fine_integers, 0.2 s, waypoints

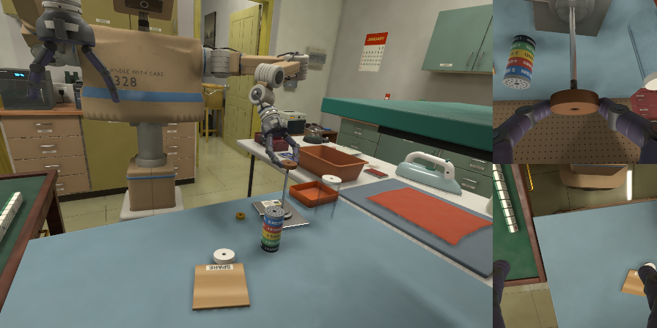R 436 -122 353, 0 0 -100, 0 100 0, 126, tips 0 -74 146, 0 74 147. L 458 394 189, 69 15 -71, -21 98 0, 42, tips 0 30 146, 0 -29 146. Base. Camera 1049 40 425, -88 33 -35, 32 94 8
43632,-12199,35306,7,-31406,32,12610,0,-7439,14612,0,7364,14673,45846,39394,18921,-2536,23432,1016,4236,0,2957,14565,0,-2938,14631,0,0,0

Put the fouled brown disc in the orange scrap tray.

43637,-12192,35311,9,-31414,36,12610,0,-7437,14613,0,7361,14675,45113,41195,20873,-2897,23449,1160,2743,0,1283,14057,0,-513,13903,-3,-11,-3
